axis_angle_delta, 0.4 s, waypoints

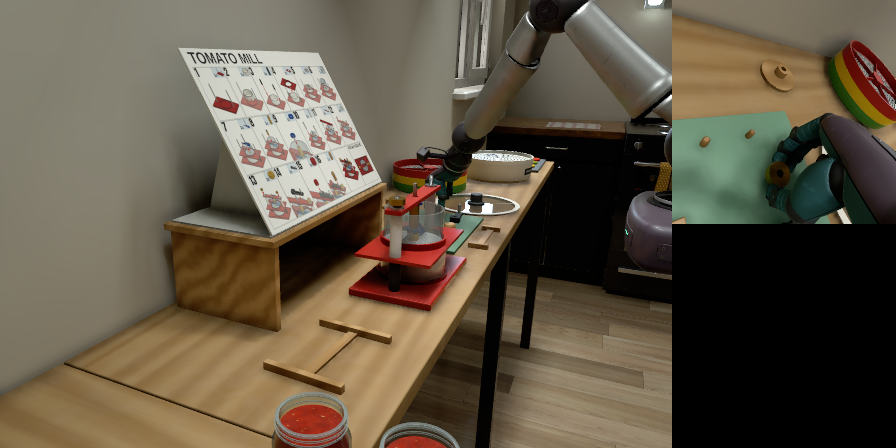R 589 -219 24, 0 -1 -100, 70 -71 0, 20, tips 16 30 124, 24 65 125, 6 64 125, -10 40 64, -21 39 58. Base. Camera 195 1102 395, 44 -85 -29, -89 -46 0

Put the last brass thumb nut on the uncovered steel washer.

position: -0.8 2.9 3.9; rotation: 0.03 -0.05 1.00 7.1; gripper: 0.4; thumb: 0.1 1.7 -0.5; index: -0.1 -0.9 -0.2; middle: 0.0 -0.8 -0.3; ring: 0.0 0.0 -0.4; little: 0.1 0.0 -0.4
base: 0.0 0.0 0.0
